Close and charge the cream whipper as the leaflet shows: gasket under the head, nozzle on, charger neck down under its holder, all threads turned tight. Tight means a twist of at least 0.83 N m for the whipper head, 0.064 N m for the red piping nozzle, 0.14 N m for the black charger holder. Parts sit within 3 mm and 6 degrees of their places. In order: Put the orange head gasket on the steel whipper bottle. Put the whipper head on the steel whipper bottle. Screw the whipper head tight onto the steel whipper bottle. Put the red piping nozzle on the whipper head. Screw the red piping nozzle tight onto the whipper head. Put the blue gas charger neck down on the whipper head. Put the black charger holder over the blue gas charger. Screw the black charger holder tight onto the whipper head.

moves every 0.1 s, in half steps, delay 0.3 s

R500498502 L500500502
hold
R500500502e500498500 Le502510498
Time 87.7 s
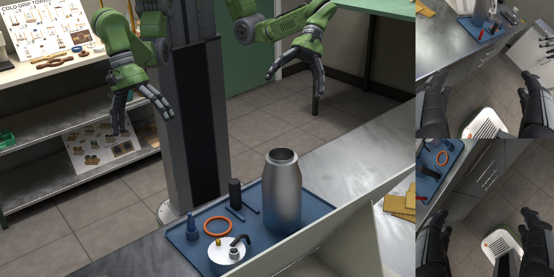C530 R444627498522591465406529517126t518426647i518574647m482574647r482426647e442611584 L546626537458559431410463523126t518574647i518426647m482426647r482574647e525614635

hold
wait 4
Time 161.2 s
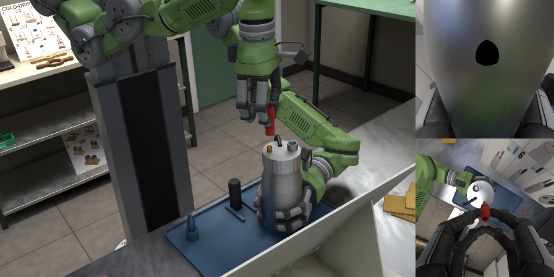C530 R512595432500600500460500408011t519487646i518514645m482506645r482496646e454554479 L514647424426513434434500575031t518526643i518480643m482479643r482522643e520609524

Li501520495m502530488r502470489
Li501521495m502530488r502470489
Li501521495m502530488r502470489
R496498503 Li501520496m502530488r502470489
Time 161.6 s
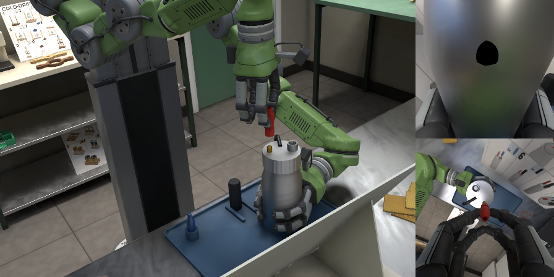C530 R512594432501600500460500408011t519487646i518514645m482506645r482496646e454554479 L514647424426513434434500575031t518526643i518479643m482479643r482522643e520609524

Li501520496m502530488r502470489
Li501520495m502530488r502470489
Li501521495m502530488r502470489
R496500503 Li501521495m502530488r502470489
R496504503 Li501520496m502530488r502470489
R496508503 Li501520496m502530488r502470489
R496514503 Li501520495m502530488r502470489
R495520503 Li501521495m502530488r502470489
R495524503 Li501521495m502530488r502470489
R496522503 Li501520496m502530488r502470489
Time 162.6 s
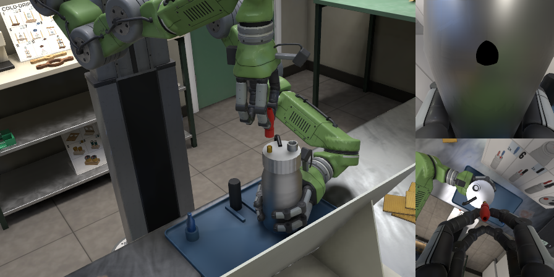C530 R512596432501600500460500408011t519487646i518514645m482506645r482496646e454555480 L514647424426513434434500575031t518526643i518479644m482479643r482522643e520609524

R496518503 Li501520496m502530488r502470489
R496514503 Li501520495m502530488r502470489
R496510503 Li501521495m502530488r502470489
R496510501 Li501521495m502530488r502470489
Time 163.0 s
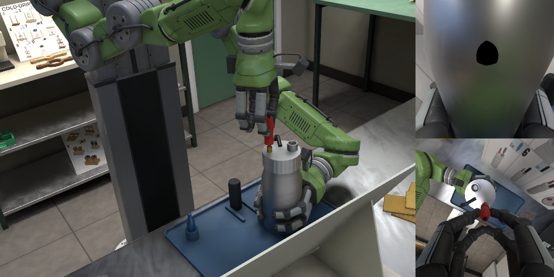C530 R512601432501600500460500408011t519487646i518514645m482506645r482496646e454559480 L514647424426513434434500575031t518526643i518479643m482479643r482522643e520609524

R496508501 Li501520496m502530488r502470489
R496504501 Li501520496m502530488r502470489
R496502503 Li501520495m502530488r502470489
Li501521495m502530488r502470489
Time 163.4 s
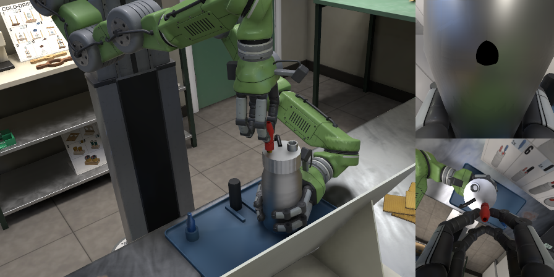C530 R512603432501600500460500408011t519488646i518514645m482506645r482496646e453561480 L514647424426513434434500575031t518526643i518479643m482479643r482522643e520609524

Li501521495m502530488r502470489
Li501520496m502530488r502470489
R496502503500502502500 Li501520496m502530488r502470489
R499502504500520502500 Li501520495m502530488r502470489
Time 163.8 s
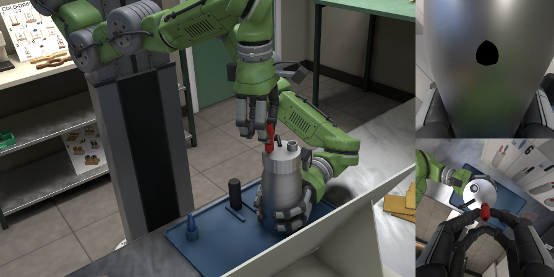C530 R512603433501600500460500408010t519488646i518514645m482506645r482496646e453561480 L514647424426513434434500575031t518526643i518479643m482479643r482522643e520609524

R502502508500542500500 Li501521495m502530488r502470489
R506502511500574500500 Li501521495m502530488r502470489
R511502514500602500500 Li501520496m502530488r502470489
R515502513500616500500e518514497 Li501520496m502530488r502470489
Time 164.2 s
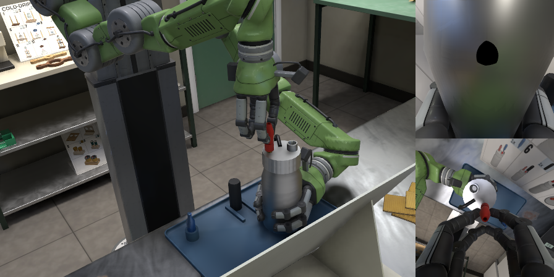C530 R512603433500600500452500412011t519488646i518514645m482506645r482496646e454562480 L514647424426513434434500575031t518526643i518479643m482479643r482522643e520609524

R518502509500620500500e518504497 Li501520495m502530488r502470489
R519502504502620500500e519496494 Li501521495m502530488r502470489
R518500500502622500500e519492492 Li501521495m502530488r502470489
R518502497500622500500t500512495e516492491 Li501520495m502530488r502470489
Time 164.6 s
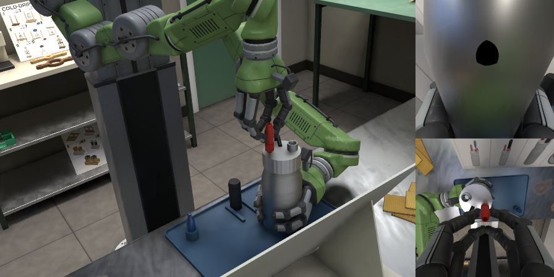C530 R515603435500600499407500464010t519488646i518514645m482506645r482496646e457564481 L514647424426513434434500575031t518526643i518479644m482479643r482522643e520609524

R517502493500622500500e518494488 Li501520496m502530488r502470489
R514502489500620498500e516496487 Li501520496m502530488r502470489
R509502486500620498500 Li501520496m502530488r502470489
R505502483500620498500e511502484 Li501521495m502530488r502470489
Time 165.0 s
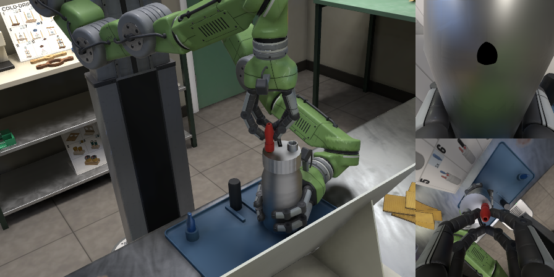C530 R519603434499600500412500547010t519488645i518515646m482506645r482496646e460562479 L514647424426513434434500575031t518526643i518479643m482479643r482522643e520609524

R502502481500620498500 Li501521495m502530488r502470489
R498502480500622498500 Li501521495m502530488r502470489
R494502481500622498500e505508483 Li501521495m502530488r502470489
R488502482500620498500e499502486 Li501521495m502530488r502470489
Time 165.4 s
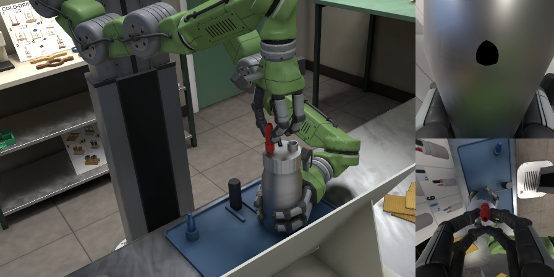C530 R521603431500600500476500597010t519488646i518515646m482506645r482496646e462562476 L514647424426513434434500575031t518526643i518479643m482479643r482522643e520610525

R485502485500620500500e494502489 Li501521495m502530488r502470489
R481502487500622498500e492504491 Li501520495m502530488r502470489
R478502490500622498500e491504494 Li501520495m502530488r502470489
R476502494500620498500e487502498 Li501520495m502530488r502470489
